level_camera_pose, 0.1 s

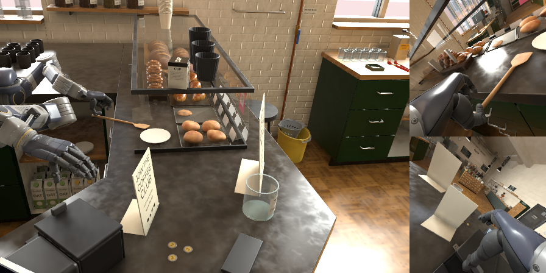R -317 548 745, 37 93 -5, 92 -38 -14, 96, tips 15 -12 123, 21 106 124, 4 106 125, -13 107 122, -28 104 102. L -438 717 1477, 26 96 11, -68 26 -68, 15, tips 17 -26 106, 17 -68 108, 7 -44 74, -10 -40 66, -22 -39 60. Camera 750, 3 49 87, 100 -5 0
R421637436537593495592462486096t500500500i500500500m500500500r500500500l500500500 L391679619526596511432526432015t500500500i500500500m500500500r500500500l500500500

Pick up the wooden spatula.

L391680619528595515450528418016t500501500r500500499
